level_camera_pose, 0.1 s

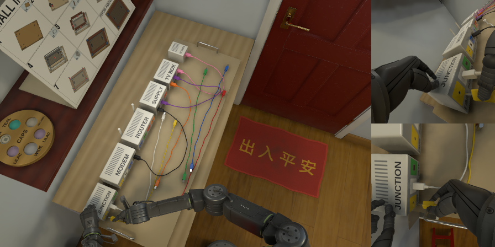R -256 1344 164, -82 48 -29, 34 84 43, 2, tips 11 29 104, 14 49 106, 5 38 52, -9 36 47, -19 35 42. L -339 1307 193, -15 88 46, 28 48 -83, 0, tips 13 -34 103, 13 -51 105, 6 -37 62, -8 -34 55, -18 -33 50. Base. Camera 1397, 3 91 41, 100 -3 0
R436836291418548471534584543002t500500500i500500500m500500500r500500500l500500500 L415827298485588546528548417000t500500500i500500500m500500500r500500500l500500500 B500500500

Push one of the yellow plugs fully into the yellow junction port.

R435836291418548471534584543000t506528487i505474486l501500500 L415829298485588545528547416035t499538502m500500499
